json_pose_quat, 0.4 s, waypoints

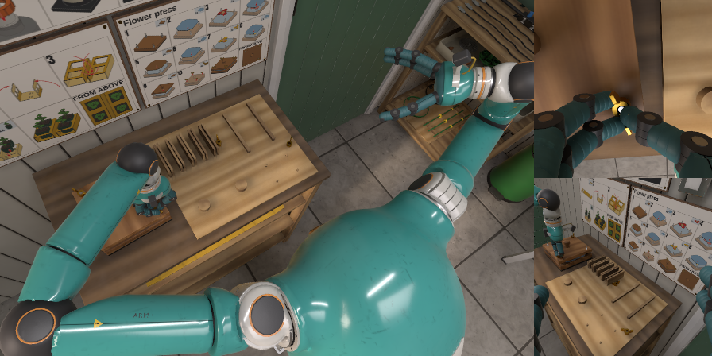R 317 -218 390, 66 67 -34, 74 -65 15, 126, tips 0 -75 146, 12 74 147, -12 74 147. L 440 296 87, 1 4 -100, -17 -99 -4, 0, tips 0 6 142, 12 -14 148, -12 -5 145. Base. Camera 83 292 892, 32 -31 -89, -54 -84 10
{"right": {"position": [0.317, -0.218, 0.390], "rotation": [0.177, -0.727, -0.376, -0.547], "gripper": 0.126, "thumb": [0.000, -0.075, 0.146], "index": [0.012, 0.074, 0.147], "middle": [-0.012, 0.074, 0.147]}, "left": {"position": [0.440, 0.296, 0.087], "rotation": [0.018, -0.996, 0.084, -0.002], "gripper": 0.000, "thumb": [0.000, 0.006, 0.142], "index": [0.012, -0.014, 0.148], "middle": [-0.012, -0.005, 0.145]}, "base": [0.000, 0.000, 0.000]}

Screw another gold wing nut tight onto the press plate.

{"left": {"position": [0.439, 0.295, 0.085], "rotation": [0.020, -0.962, 0.273, -0.008], "thumb": [0.000, 0.001, 0.141], "index": [0.012, 0.002, 0.142], "middle": [-0.012, -0.003, 0.144]}}
